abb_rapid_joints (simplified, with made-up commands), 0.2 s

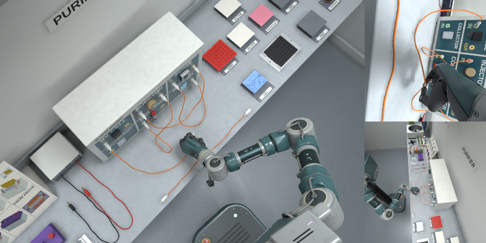R joints 41 40 -81 112 -12 -74 23, 520 -107 44, 51 -58 -63, 72 69 -4, 3, tips 18 33 106, 18 58 108, 6 45 64, -10 42 57, -22 41 52. Torso joints 795. Base. Camera 292 161 1483, 20 -19 -96, -66 -76 1
MoveAbsJ [40.6,39.7,-81.2,112.3,-12.5,-74.2,22.9], v10, fine, tool0;
g_MoveTo 2.8;
Set_thumb [17.9,33.5,106.1];
Set_index [18.3,57.9,107.8];
Set_middle [6.2,44.8,63.8];
Set_ring [-10.0,42.1,56.8];
Set_little [-21.7,41.4,51.8];
Set_torso [795.1];
Set_base [0.0,0.0,0.0];

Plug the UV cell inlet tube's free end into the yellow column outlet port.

MoveAbsJ [47.2,46.3,-84.3,118.1,-4.5,-64.8,12.9], v200, fine, tool0;
g_MoveTo 0.0;
Set_thumb [19.0,46.0,99.6];
Set_index [21.5,44.3,100.4];
Set_middle [6.2,44.8,62.8];
Set_ring [-10.1,42.6,56.2];
Set_little [-21.5,41.4,51.4];
Set_base [0.2,0.0,0.0];
